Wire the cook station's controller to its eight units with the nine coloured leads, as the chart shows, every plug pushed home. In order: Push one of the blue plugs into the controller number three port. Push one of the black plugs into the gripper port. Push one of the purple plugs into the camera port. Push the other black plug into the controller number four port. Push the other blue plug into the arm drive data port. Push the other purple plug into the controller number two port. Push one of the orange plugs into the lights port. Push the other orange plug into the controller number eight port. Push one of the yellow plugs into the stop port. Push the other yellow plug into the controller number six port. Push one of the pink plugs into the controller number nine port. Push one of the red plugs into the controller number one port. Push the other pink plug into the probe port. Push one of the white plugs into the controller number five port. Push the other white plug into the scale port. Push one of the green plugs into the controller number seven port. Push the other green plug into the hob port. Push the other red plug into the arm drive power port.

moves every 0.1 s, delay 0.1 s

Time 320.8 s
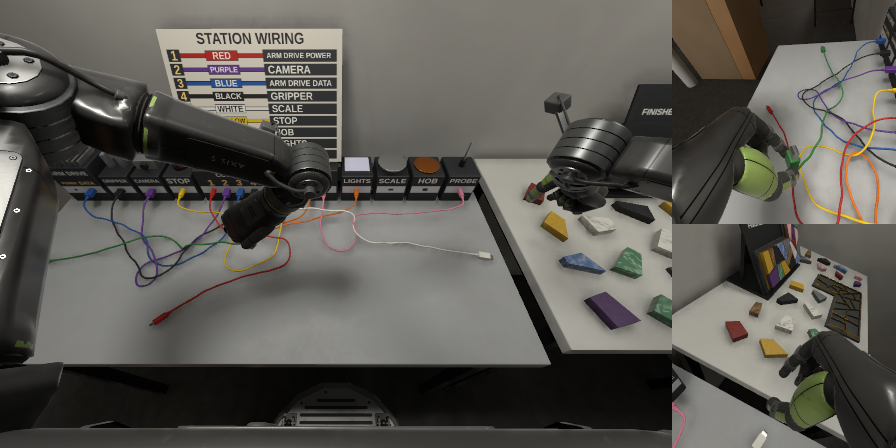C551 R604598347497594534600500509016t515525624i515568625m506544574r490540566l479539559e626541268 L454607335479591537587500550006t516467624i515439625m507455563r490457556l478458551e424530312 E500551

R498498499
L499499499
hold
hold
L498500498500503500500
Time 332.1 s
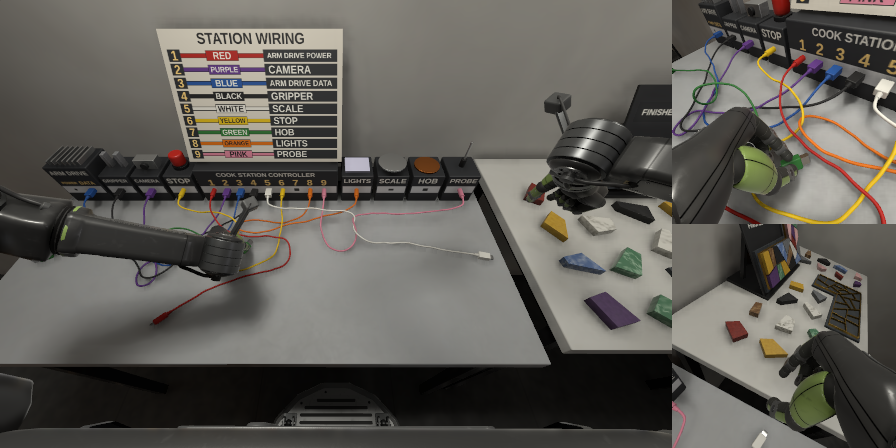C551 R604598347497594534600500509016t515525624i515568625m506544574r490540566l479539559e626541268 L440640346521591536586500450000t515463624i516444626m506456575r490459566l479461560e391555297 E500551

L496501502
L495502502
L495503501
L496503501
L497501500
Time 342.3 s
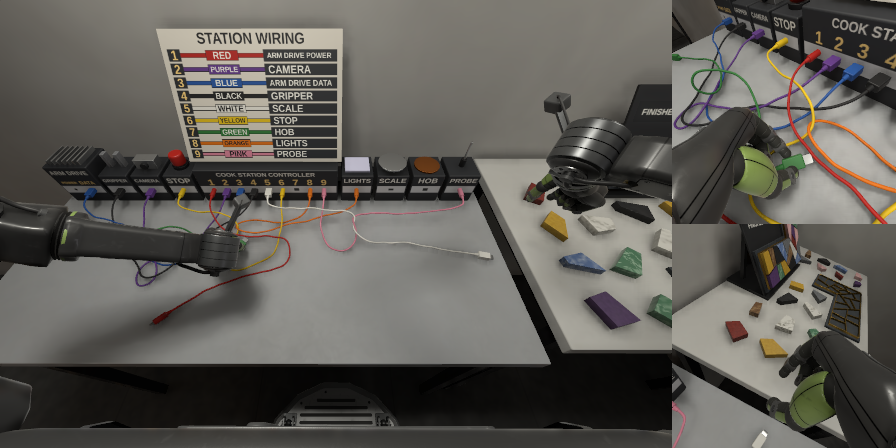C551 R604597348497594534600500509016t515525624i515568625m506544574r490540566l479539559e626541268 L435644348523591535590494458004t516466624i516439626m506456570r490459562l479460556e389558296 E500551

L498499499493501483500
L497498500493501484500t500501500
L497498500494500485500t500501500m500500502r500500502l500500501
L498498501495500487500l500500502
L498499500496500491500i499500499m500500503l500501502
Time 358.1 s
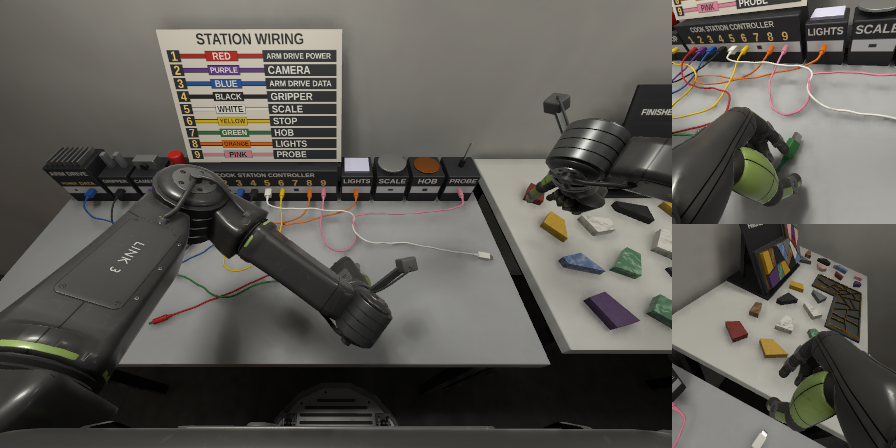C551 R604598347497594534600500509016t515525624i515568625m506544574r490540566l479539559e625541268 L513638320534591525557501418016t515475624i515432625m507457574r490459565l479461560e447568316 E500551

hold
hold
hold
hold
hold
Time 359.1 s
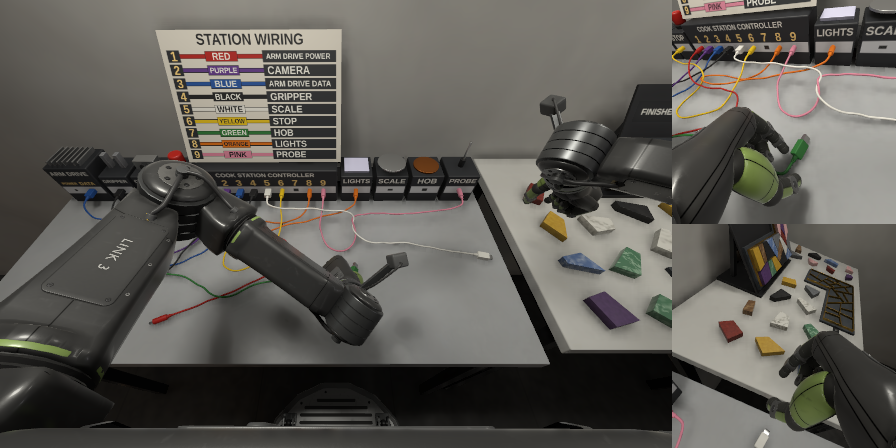C551 R603600347500594535600500498016t515525624i515568625m506544574r490540566l479539559e623541272 L507636321534591525560500420016t515475624i515432625m507457574r490459566l479461560e441566316 E500551

R492517499501528499500 L454476509499490501500e465470500
R493517498501528500500 L454475509500490501500e466468497
R494517498501528500500 L454476508500490501500e461473493
R493518498501528499500 L452479508499490501500
R492518499501527499500e476504526 L451482509499490501500
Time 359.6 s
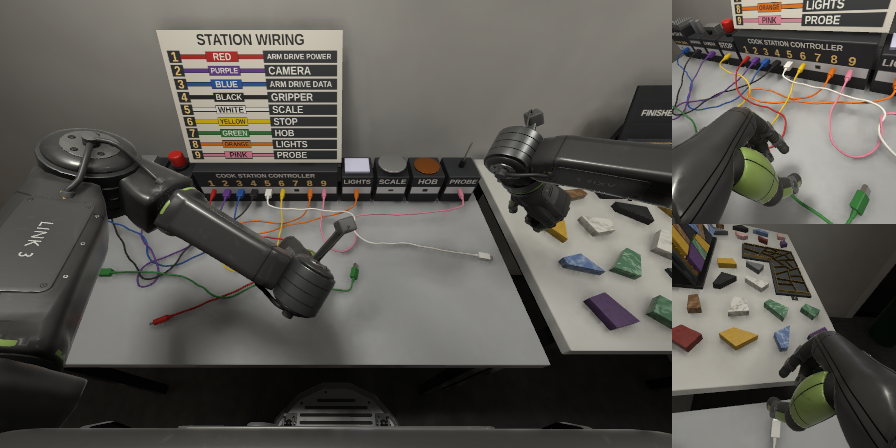C551 R601610347519593532586500449016t515525624i515568625m506544574r490540566l479539559e614544288 L483624326527591530574500432016t515475624i515432625m507457574r490459566l479461560e422553314 E500551

R492517500501527499500e475504525 L451485510499489500500
R493516500501528499500e477511522 L450487510499489500500
R493518499500528499500e476510520 L449488510499489501500
R494517499501527499500e477509518 L450488510499489501500
R494517500501527499500 L450488510499489501500
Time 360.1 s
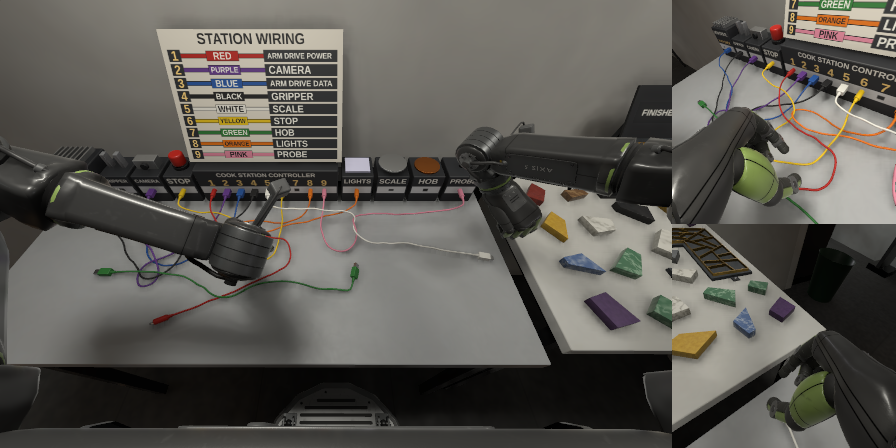C551 R598620346534592519549499413016t515525624i515568625m506544574r490540566l479539559e602548300 L456616332520592532586499448016t515475624i515432625m507457574r490459566l479461560e398545303 E500551

R494517500501528499500 L451487510500489501500
R493519499500528499500 L451487510500489501500
R491521499500527499500 L450486510499490501500
R488522499500526499500 L451484511499490500500
R485521498500520499500 L452483510500489500500
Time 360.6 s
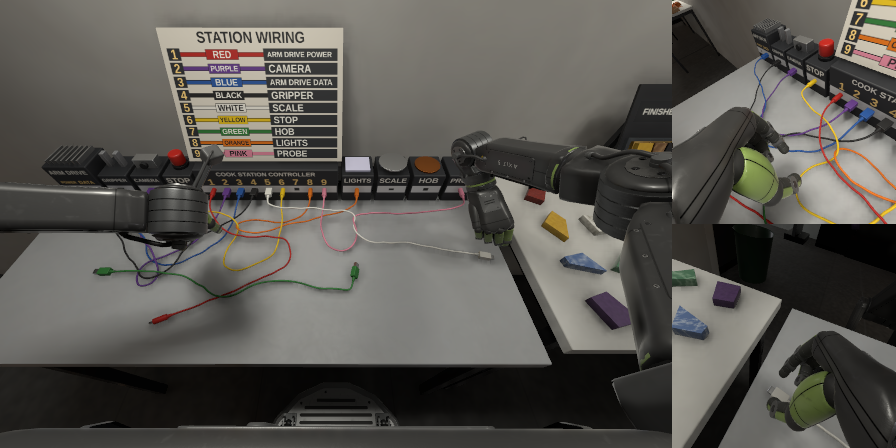C551 R595630346542591499499499400016t515525624i515568625m506544574r490540566l479539559e591558307 L429609338512593534594500466016t515475624i515432625m507457574r490459566l479461560e381541285 E500551

R484517497501512500500 L452482510500489501500
R490509497501506500500 L452482510499490501500
L454482509499490500500
L462486507499491500500
L473489505500494501500
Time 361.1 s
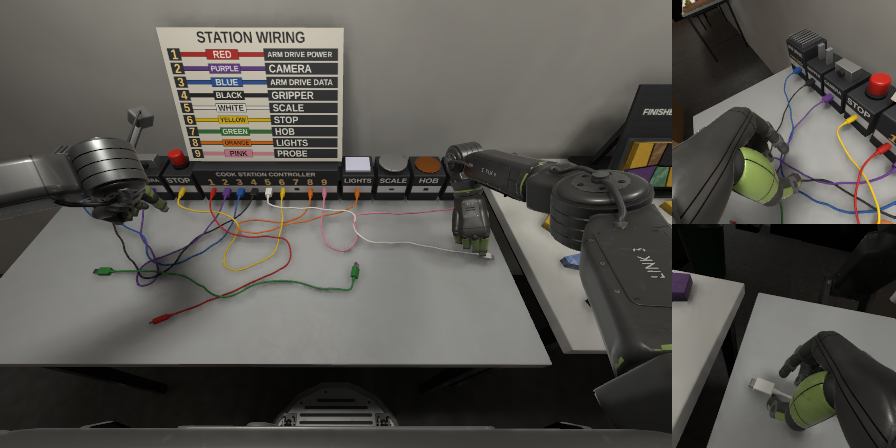C551 R589638345541590490477500403016t515525624i515568625m506544574r490540566l479539559e585565309 L403600344506594534599499485016t515475624i515432625m507457574r490459566l479461560e372542270 E500551

L487494502500497501500
hold
hold
L501499499
hold
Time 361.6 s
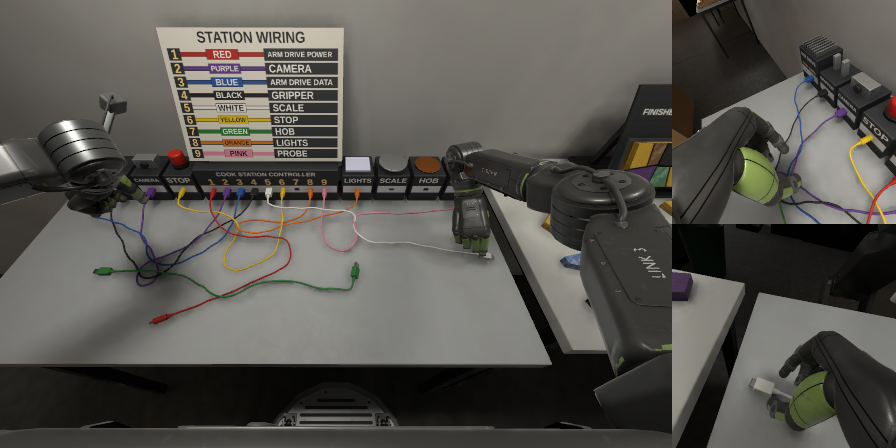C551 R589638345541591490477500403016t515525624i515568625m506544574r490540566l479539559e585565309 L395598346503594534600500491016t515475624i515432625m507457574r490459566l479461560e371542268 E500551

hold
L501499499
L502499499
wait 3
R503501497
R506504495
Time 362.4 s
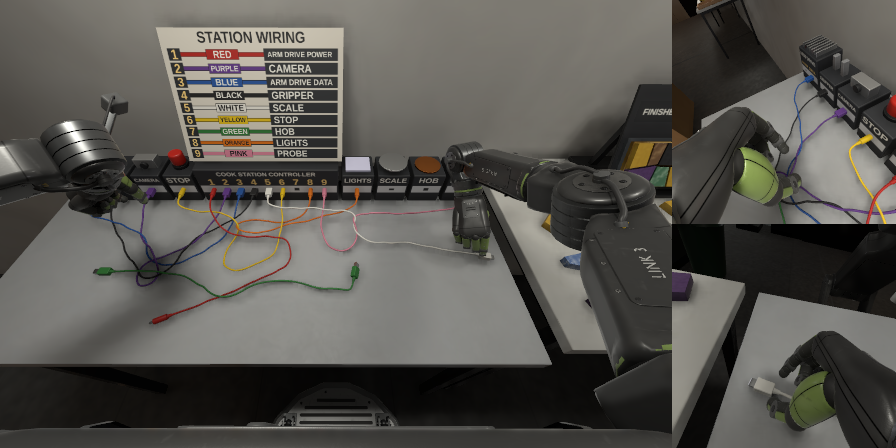C551 R589638345541591490477500403016t515525624i515568625m506544574r490540566l479539559e585565309 L396598346503594534600500491016t515475624i515432625m507457574r490459566l479461560e371542268 E500551

R509507494
R508509494
R506510495
R503511496
R501508498
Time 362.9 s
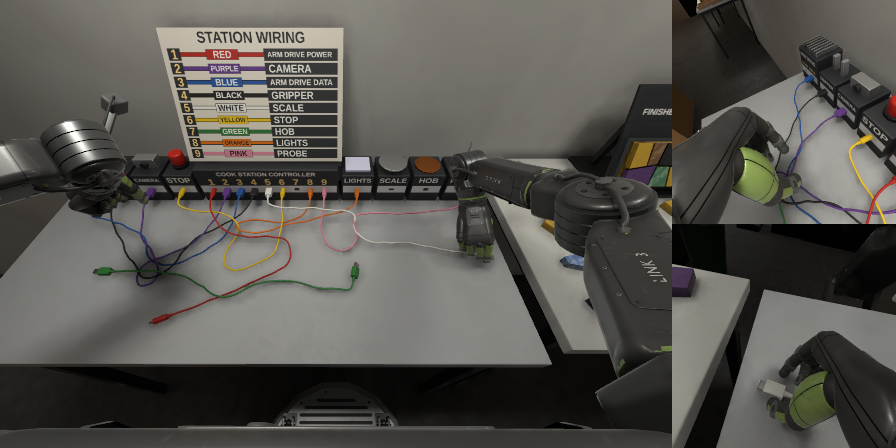C551 R592643343541591490477500403016t515525624i515568625m506544574r490540566l479539559e586567308 L396598346503594534600500491016t515475624i515432625m507457574r490459566l479461560e371542268 E500551

R500505499
hold
hold
Rt500502500i500497499
Rt500503500i500496499m500500497r500500497l500501498
Rt500505499i500495499l500500498
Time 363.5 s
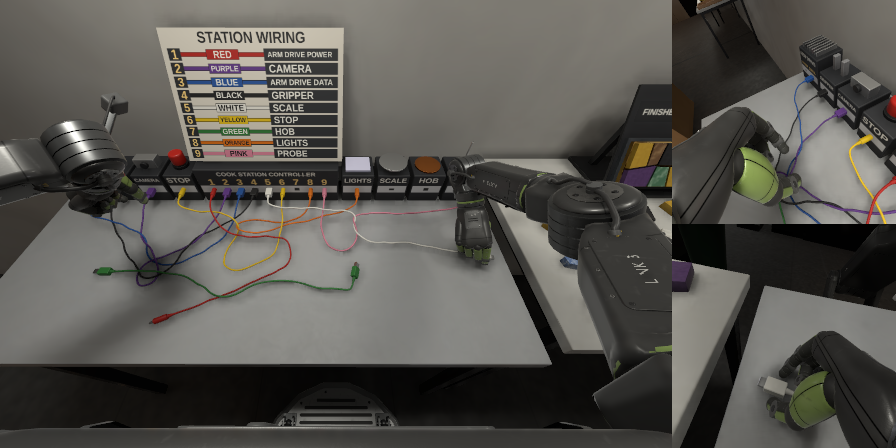C551 R592645343541591490477500403014t516526624i516567625m506544574r490540566l479539559e585569308 L396598346503594534600500491016t515475624i515432625m507457574r490459566l479461560e371542268 E500551

R501498499t500508498i501492498m500500497r500500497l500500497
R501497499t500512497i501489497m500500497r500500497l501500498
Rt501511497i502489497m500500497r500500497l501501498
R500498498t501510497m500500497r500500497l501501498
Rt501511497i502489497m500500497r500500497l500500498
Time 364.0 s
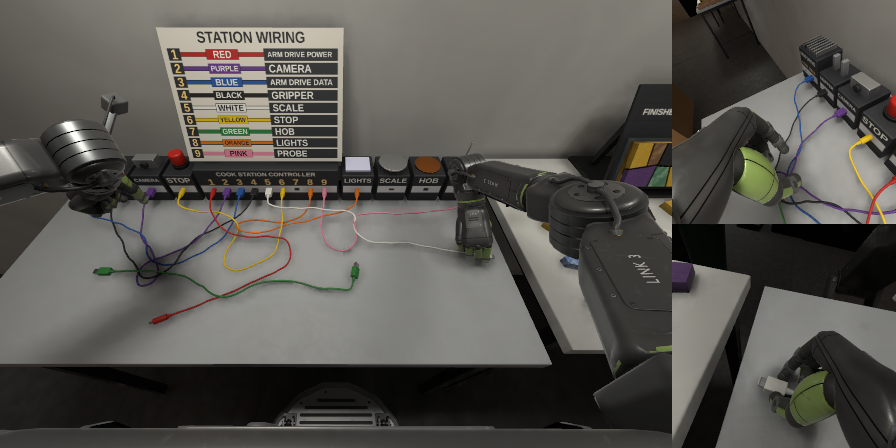C551 R592644343541591490477500403005t516532623i516560624m506544568r490540561l479540555e585569308 L396598346503594534600500491016t515475624i515432625m507457574r490459566l479461560e371542268 E500551

Rt501512497i501488496m500500497l500500498
Rt501513497i501487496m500500497r500501497l500500498
Rt501514496i501486495l500501498
Rt501515495i502485495m500501498
Rt502516495r499501499l500501499
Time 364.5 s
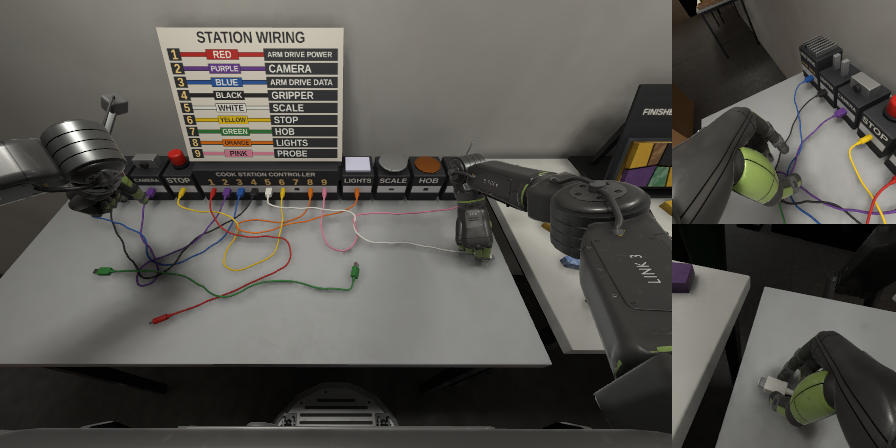C551 R592644343541591490477500403004t515532623i516560624m506544564r491541557l479540552e586569308 L396598346503594534600500491016t515475624i515432625m507457574r490459566l479461560e371542268 E500551

Ri503484495l500501499
Ri503484494r499501499
R501496499t502517494i503483493r500502499
R500490499
R499479499500498500500t502518494i503483493r500501500
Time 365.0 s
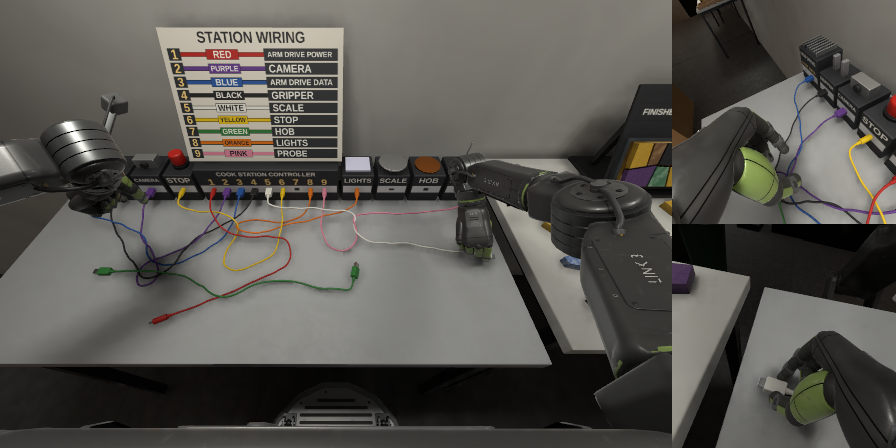C551 R593643343541591490477500403004t515533623i516560624m506545563r490543556l478542551e586568308 L396598346503594534600500491016t515475624i515432625m507457574r490459566l479461560e371542268 E500551

R495470501500494500500
R486468507500485501500
R477472512500476501500
R473479514500472500500
R473486514500471500500
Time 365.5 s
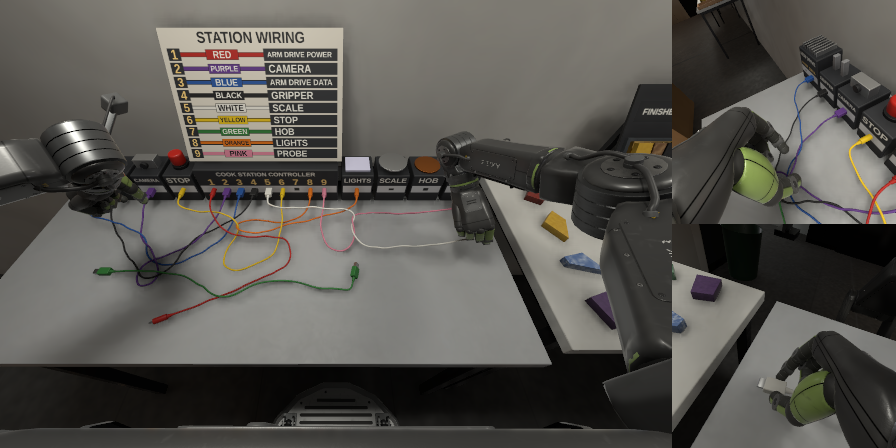C551 R585629347542591502504500400004t515533623i518560624m506545563r490543556l478542551e588559309 L396598346503594534600500491016t515475624i515432625m507457574r490459566l479461560e371542268 E500551

R474491514500471501500
R474494514500471501500
R474497514500471500500
R475498514500471500500
R475498514500470501500
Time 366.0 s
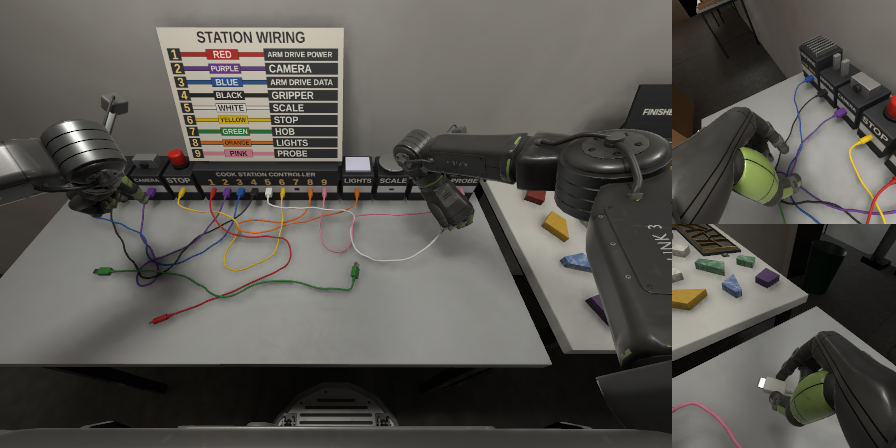C551 R570626356534591523555500417004t515533623i518560624m506545563r490543556l478542551e580553312 L396598346503594534600500491016t515475624i515432625m507457574r490459566l479461560e371542268 E500551

R475500515500470501500t503518494
R475501515500471501500
R475503515499471500500
R475505515499471500500
R474507516500471501500
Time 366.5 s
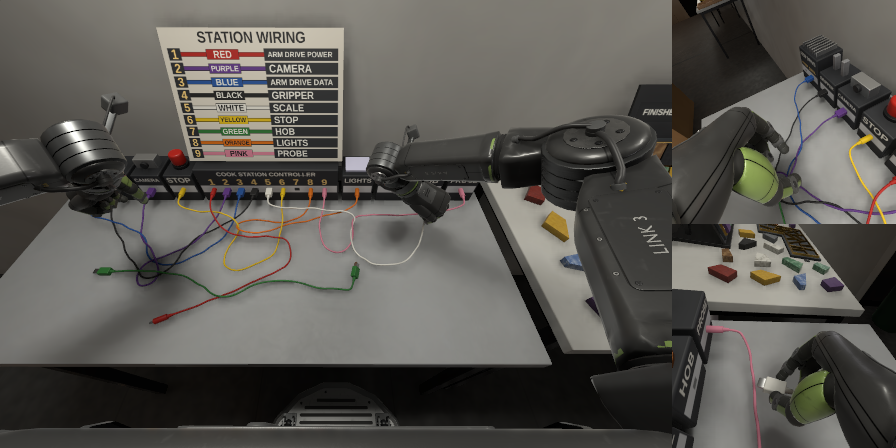C551 R556627366517592536591499459004t516533623i518560624m506545563r490543556l478542551e575550314 L396598346503594534600500491016t515475624i515432625m507457574r490459566l479461560e371542268 E500551

R472508519500472501500
R472510521500475500500
R476510520500484500500t504518494
R483509515500493501500e486517502
R492504507
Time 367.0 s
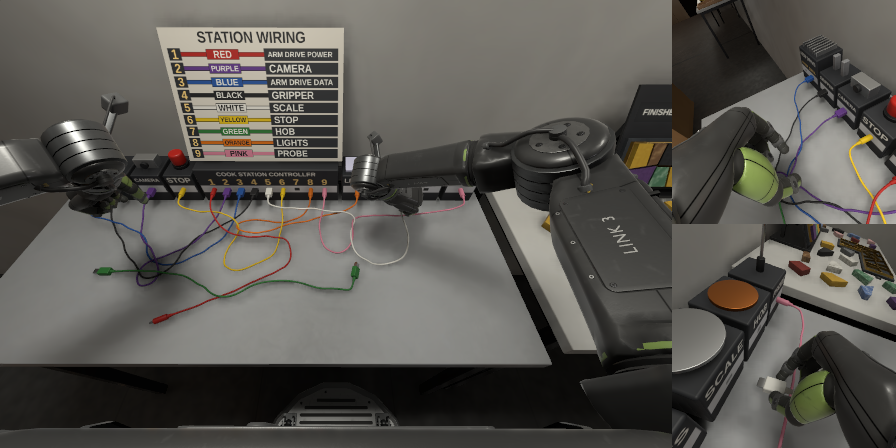C551 R542632376501592538600499498004t516533623i518560624m506545563r490543556l478542551e567552316 L396598346503594534600500491016t515475624i515432625m507457574r490459566l479461560e372542268 E500551

hold
hold
R502499499501500500500
hold
hold
